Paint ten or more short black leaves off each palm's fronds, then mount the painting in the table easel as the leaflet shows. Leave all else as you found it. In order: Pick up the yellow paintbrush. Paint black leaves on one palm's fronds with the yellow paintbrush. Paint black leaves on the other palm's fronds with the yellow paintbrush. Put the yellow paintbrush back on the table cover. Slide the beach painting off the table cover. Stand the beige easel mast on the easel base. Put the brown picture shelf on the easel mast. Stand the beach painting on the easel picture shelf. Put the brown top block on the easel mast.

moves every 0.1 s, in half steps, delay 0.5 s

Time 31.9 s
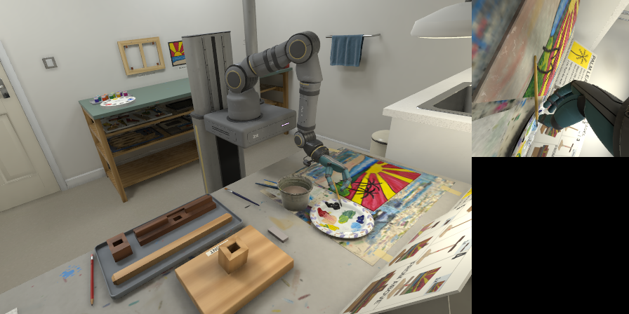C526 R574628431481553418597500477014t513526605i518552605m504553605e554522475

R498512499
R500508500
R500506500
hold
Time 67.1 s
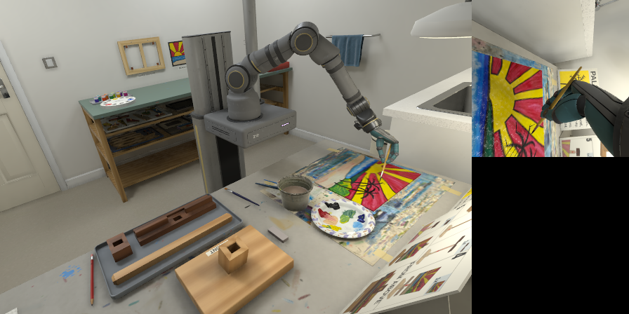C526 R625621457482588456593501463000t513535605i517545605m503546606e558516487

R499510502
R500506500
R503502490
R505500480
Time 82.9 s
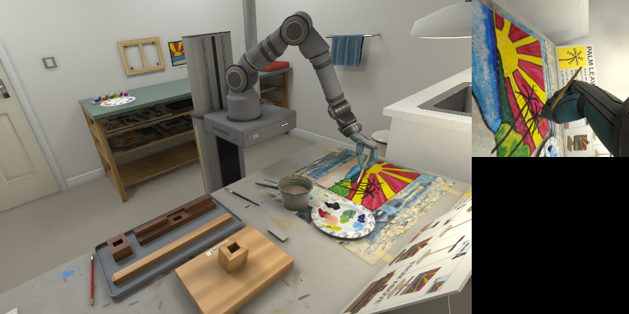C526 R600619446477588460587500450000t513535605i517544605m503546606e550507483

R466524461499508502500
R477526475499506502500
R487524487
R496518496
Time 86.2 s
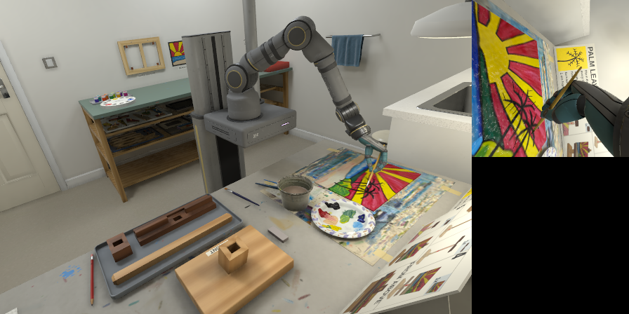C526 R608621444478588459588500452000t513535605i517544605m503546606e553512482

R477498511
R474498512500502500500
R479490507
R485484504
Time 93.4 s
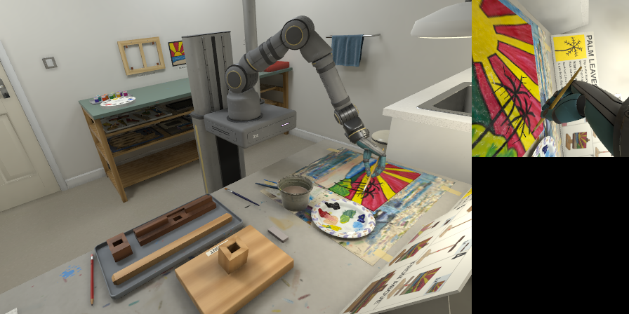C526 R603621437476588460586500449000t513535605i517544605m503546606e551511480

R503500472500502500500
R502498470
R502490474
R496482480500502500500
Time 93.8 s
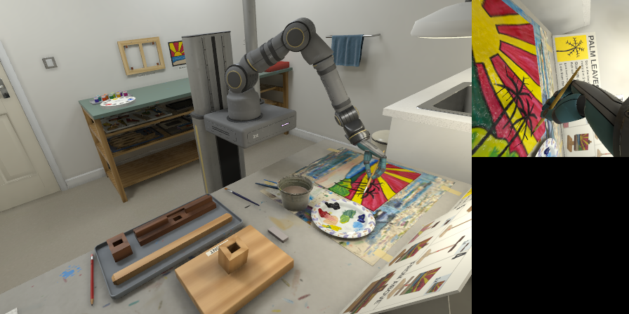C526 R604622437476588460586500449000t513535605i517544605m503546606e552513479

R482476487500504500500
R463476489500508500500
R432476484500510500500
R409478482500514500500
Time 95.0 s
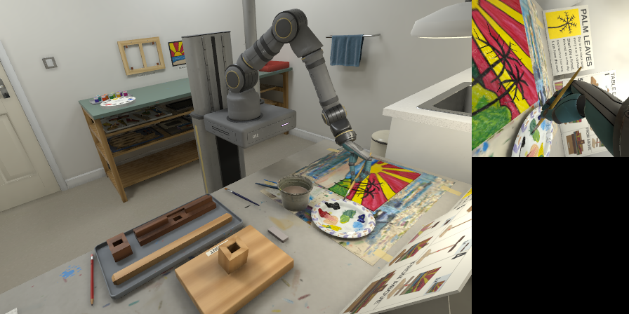C526 R584618427471588463579500439000t513535605i517544605m503546606e544506476

hold
hold
hold
hold
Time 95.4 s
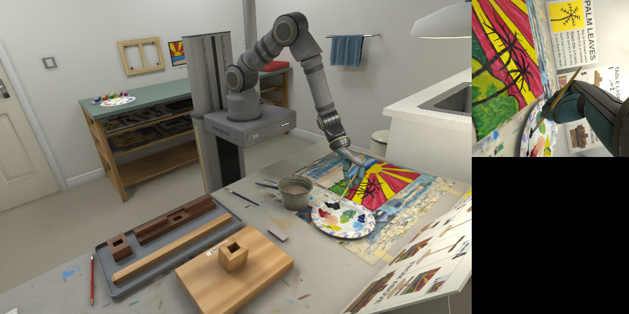C526 R581622427471588464578500438000t513535605i517544605m503546606e544508474

hold
R500498500
R502486501
R508472502500498500500
R528464511500494500500e495480515
R551468523500490500500
R576482535500486500500
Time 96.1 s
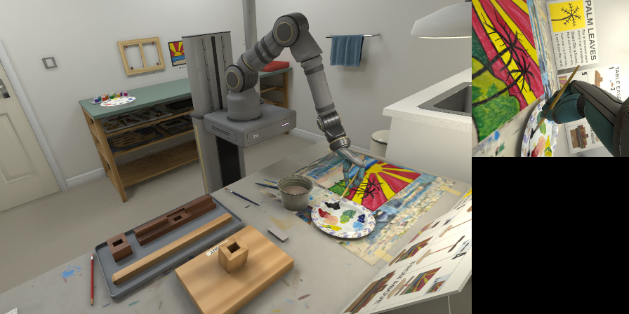C526 R582622427471588464578500438000t513535605i517544605m503546606e544508474

R591496542500484500500
R588510543500484500500
R575516537501486498500
R552520526
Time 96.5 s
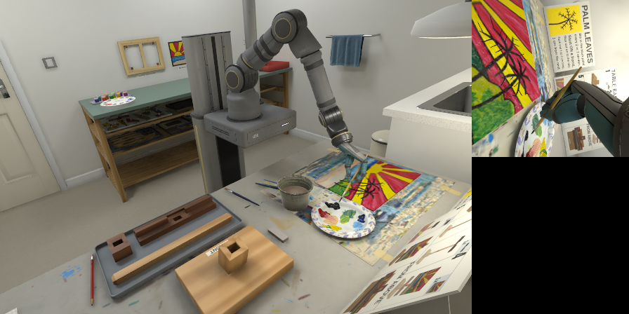C526 R586617429472588463580500440000t513535605i517544605m503546606e544505477

R532520516501494498500
R516514508
hold
hold
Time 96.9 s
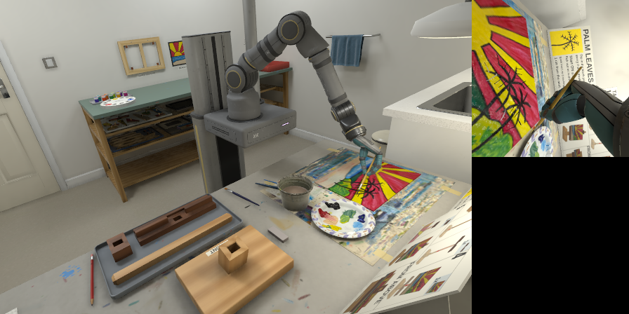C526 R601618436475588460585500448000t513535605i517544605m503546606e550508480

hold
hold
R498506499
R500512500
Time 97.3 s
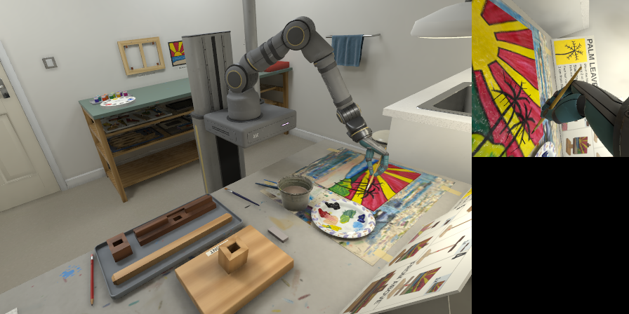C526 R606620438477589460587500450000t513535605i517544605m503546606e552512481

R499512502
R501506498
R500502491
R501500480
R503498472500502500500
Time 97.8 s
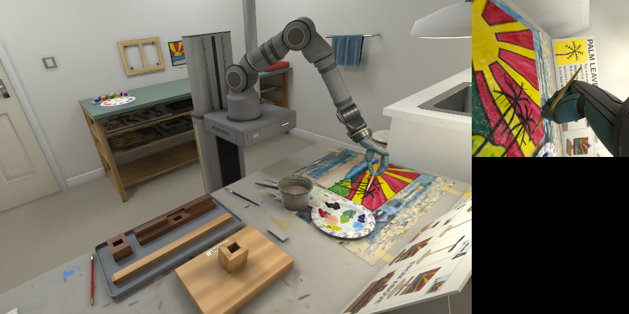C526 R606622438477589460587500450000t513535605i517544605m503546606e553512481

R502498468
R502490474500502500500
R500484482
R504484506
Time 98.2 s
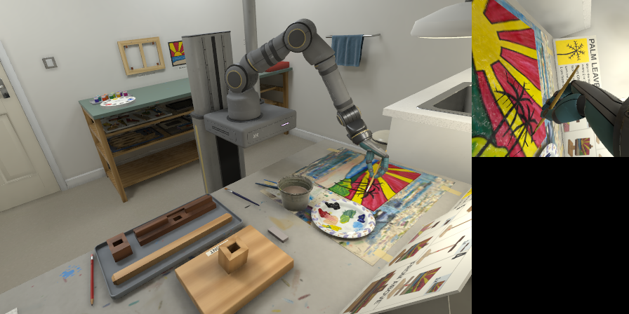C526 R606622437477589460587500450000t513535605i517545605m503546606e553513480

R506492528500496500500
R510500543500494500500
R510502543500494500500
R506506529
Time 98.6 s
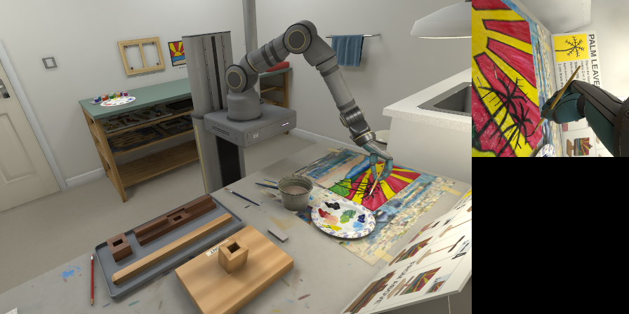C526 R607621433476588460586500449000t513535605i517544605m503546606e553514479

R503512517500498500500
hold
R500506500
R499502488
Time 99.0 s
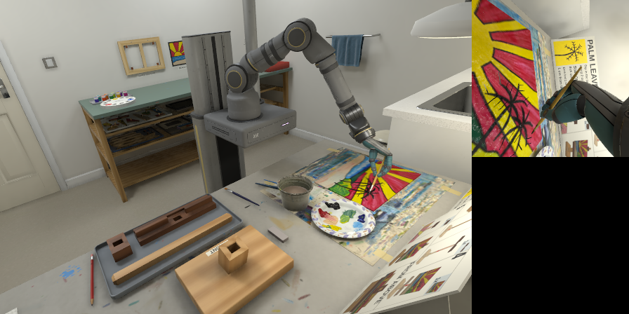C526 R609620439477588459587500451000t513535605i517544605m503546606e553512481

R499500479500502500500
R499500470
R500498469500504500500
R500490473
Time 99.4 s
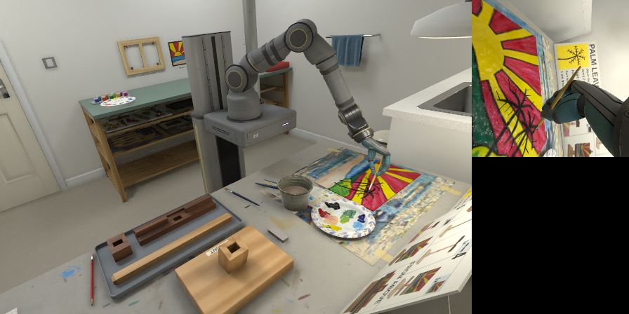C526 R609622441478588459588500452000t513535605i517544605m503546606e554513482

R496482480
R485480486500502500500e484484492
R469482487500506500500
R443480481500510500500
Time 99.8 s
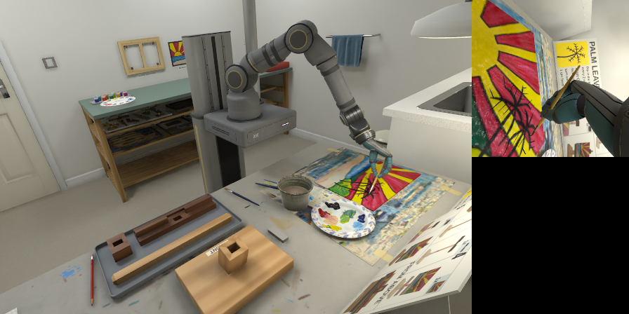C526 R609622437477588459587500451000t513535605i517545605m503546606e554514481

R420476476500512500500
R402480472500514500500
R401490471500516500500
R417506475500514500500
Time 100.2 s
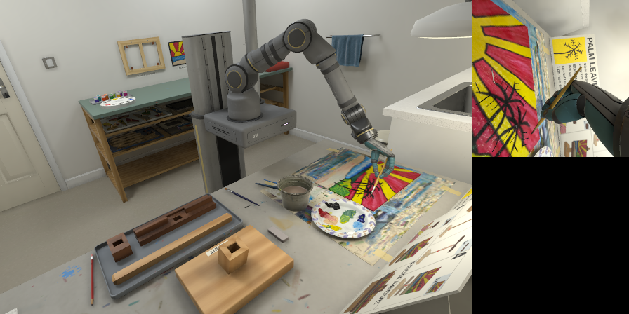C526 R607620434476588460586500449000t513535605i517544605m503546606e552512480

R438518481502510501500
R460524487500508500500
R471524490
R484522497
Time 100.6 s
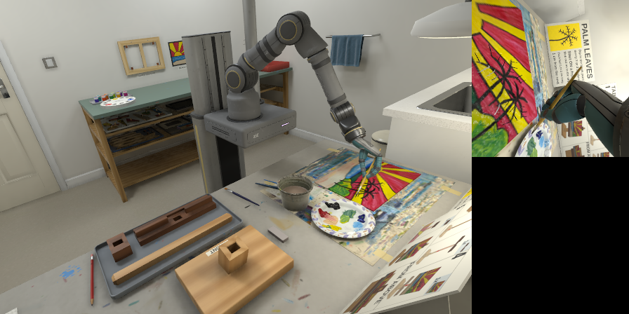C526 R591616429473588461582500442000t513535605i517544605m503546606e545506478

R493516501
R499510502
hold
hold
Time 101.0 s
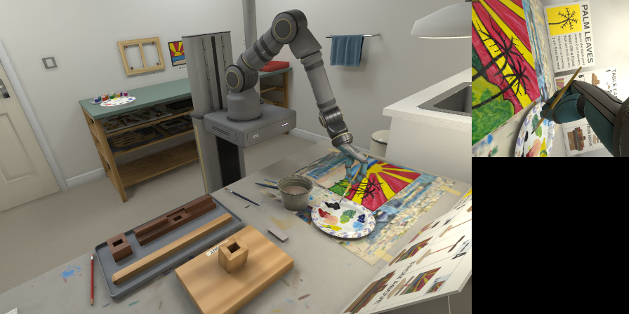C526 R582620427471588463578500438000t513535605i517544605m503546606e544507475

hold
hold
hold
hold
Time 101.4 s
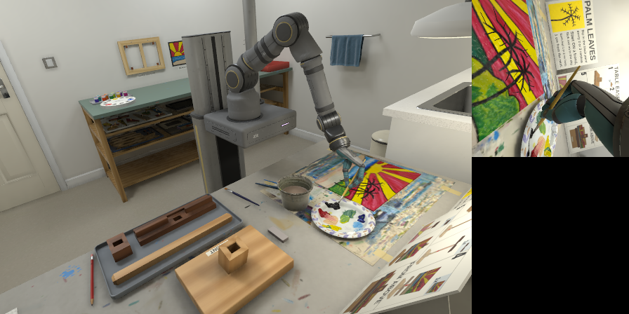C526 R582622427471588463578500438000t513535605i517544605m503546606e544508474

R500496500
R503486499
R508474502502498501500
R528466511500494500500
R548466524500492500500
R575478537500488500500e518498522
R590492544500484500500
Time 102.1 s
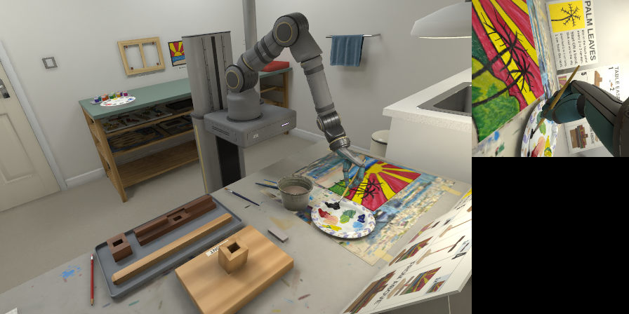C526 R582621427471588463578500438000t513535605i517544605m503546606e544508474

R597506548500482500500
R597510548500482500500
R589512546501484498500
R576514540501486498500
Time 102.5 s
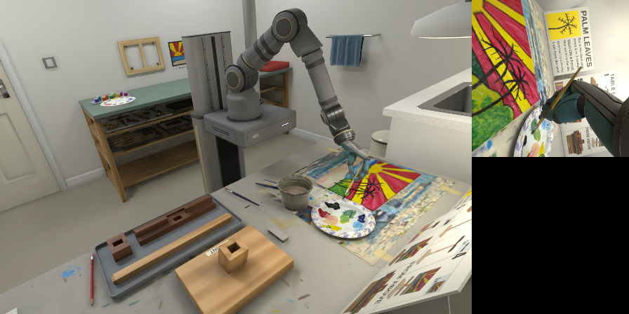C526 R589616430472588462581500441000t513535605i517544605m503546606e545505479

R556516527501488498500
R534516517
R514512507
hold
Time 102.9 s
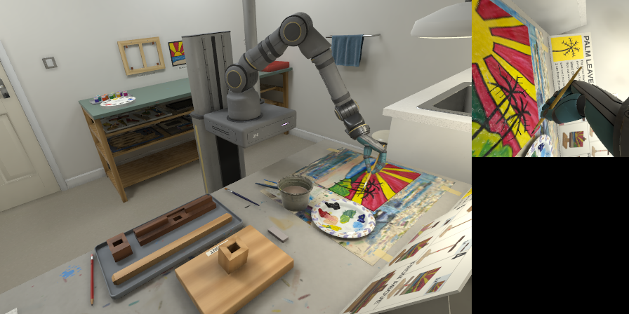C526 R607617439476588459587500450000t513535605i517544605m503546606e552510482

hold
hold
R498504499
R500510500
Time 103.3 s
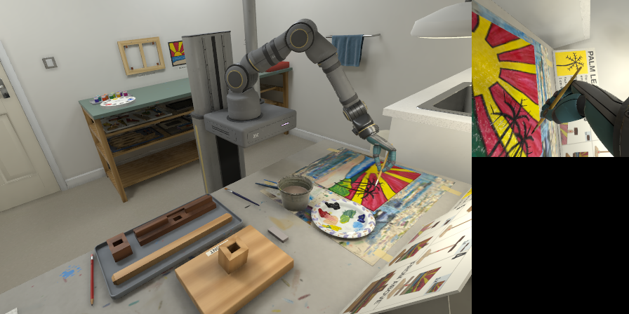C526 R615620443479588458589500455000t513535605i517544605m503546606e555514483

R500510500
R501506498
R504500491
R509500482
R512500475
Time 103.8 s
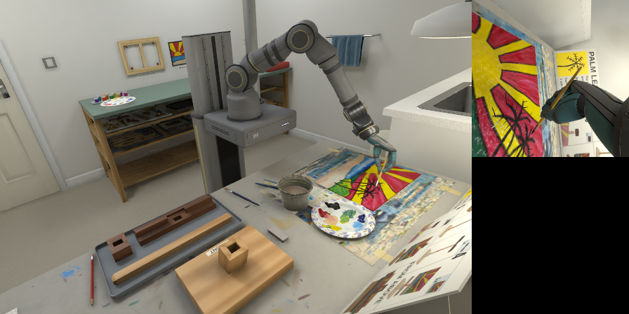C526 R615621443479589459589500455000t513535605i517544605m503546606e556515483

R511498472
R509490478
R505482485
R502486501
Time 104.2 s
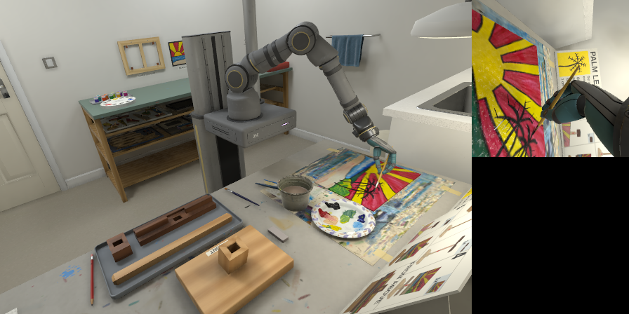C526 R616622443479588458589500455000t513535605i517545605m503546606e556516483

R500494513500498500500
R502500523
R502502523500498500500
R500506518500498500500
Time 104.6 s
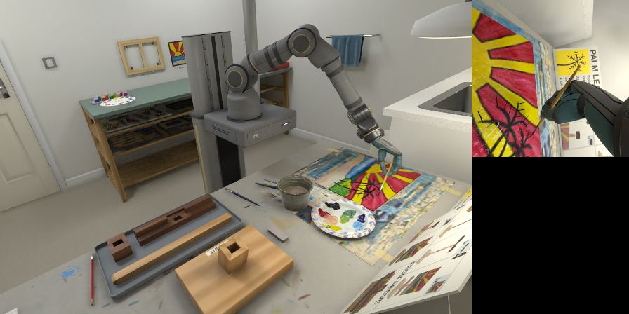C526 R618622438479588458589500455000t513535605i517544605m503546606e556517482

R500510509
R498510504
R501506498
R504502491
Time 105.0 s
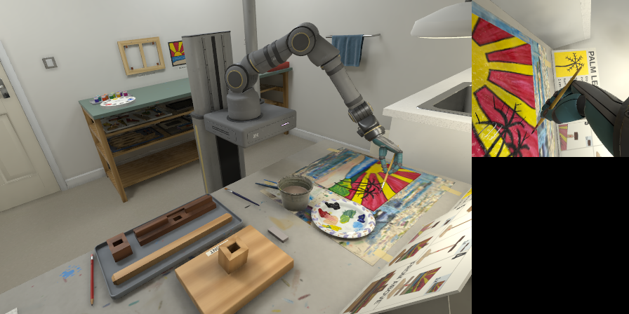C526 R618620441479589458590500456000t513535605i517544605m503546606e556516483

R509500482
R511500477
R513498473
R509490478
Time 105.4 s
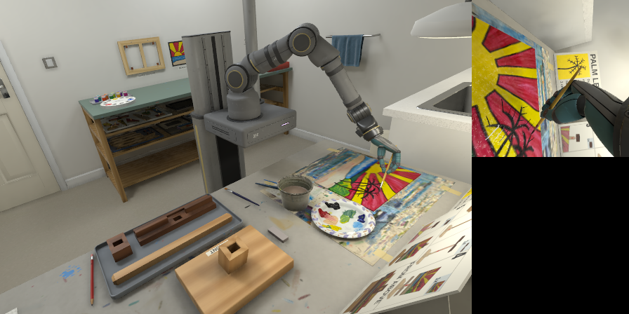C526 R618622443480588458590500456000t513535605i517544605m503546606e557517483

R502482483
R487480487500502500500
R469486487500506500500
R440488482500510500500
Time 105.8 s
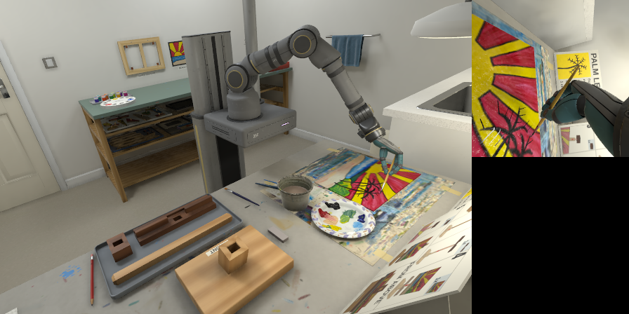C526 R620622440479588458590500456000t513535605i517545605m503546606e557519482

R414484475500514500500
R394480470500516500500
R387480467500518500500
R387488467500518500500e453462482
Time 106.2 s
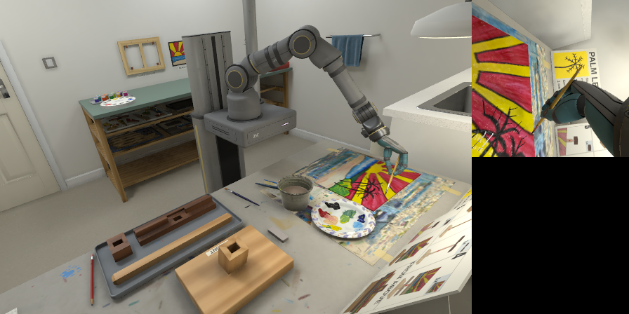C526 R620620437479588458590500456000t513535605i517544605m503546606e556517481

R392496469500518500500e459472480
R411508476500514500500e470486479
R433516483502512501500e483498480
R455524487
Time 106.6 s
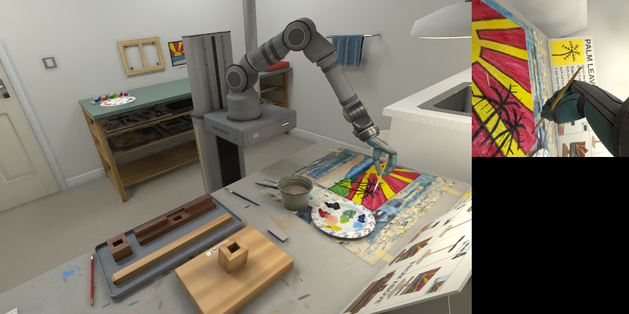C526 R605617433476588460586500448000t513535605i517544605m503546606e550509480

R470526489499506502500
R485522495
R496518500
hold
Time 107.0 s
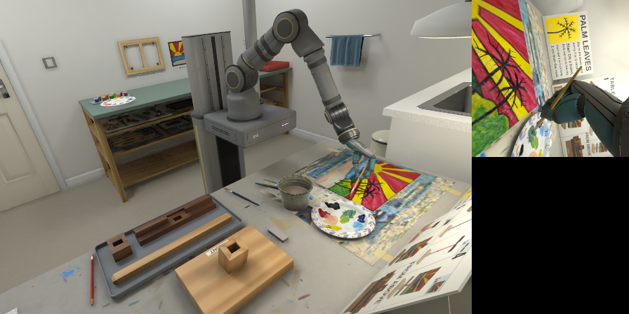C526 R587617428473589462580499440000t513535605i517544605m503546606e544505476

R499504502
hold
hold
hold
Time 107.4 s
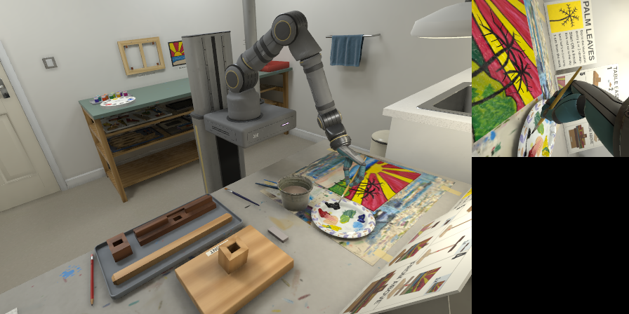C526 R581621426471588463578500437000t513535605i517544605m503546606e544508474

hold
hold
R501498498
R504484500
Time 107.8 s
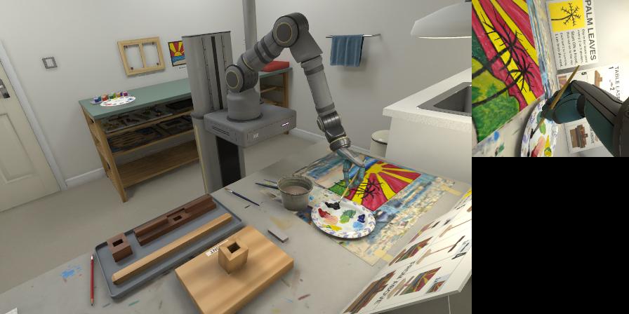C526 R582622427471588463578500437000t513535605i517544605m503546606e544508474

R512468504500498500500
R538462514500492500500
R568468525500488500500
R598486537500484500500
R608500544500482500500
R608512544501480498500
R596516541501482498500
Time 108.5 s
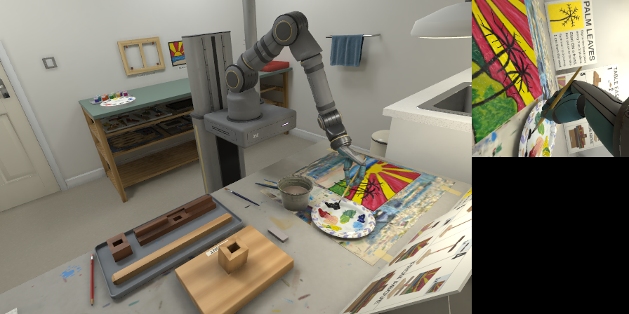C526 R583619427471588463579500438000t513535605i517544605m503546606e544505476

R571520528501488498500
R545520518500492500500
R521514508
hold
